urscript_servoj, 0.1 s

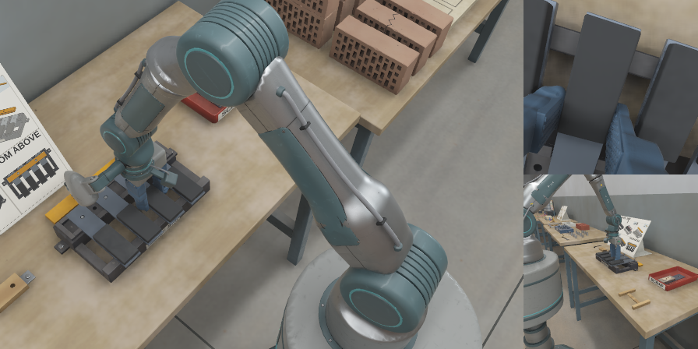R joints 2 41 110 0 28 5, 545 -19 50, 0 0 -100, 13 99 0, 40. Torso joints 252. Base. Camera 64 423 1093, 24 -51 -83, -85 -52 6
servoj([0.0374, 0.7124, 1.9251, 0.0006, 0.4968, 0.0950])
rq_move(141)
set_torso([0.252])
set_base([0.000, 0.000, 0.0000])

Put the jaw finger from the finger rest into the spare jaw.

servoj([0.0386, 0.7138, 1.9235, 0.0011, 0.4982, 0.0934])
rq_move(99)
set_base([0.000, 0.000, -0.0004])
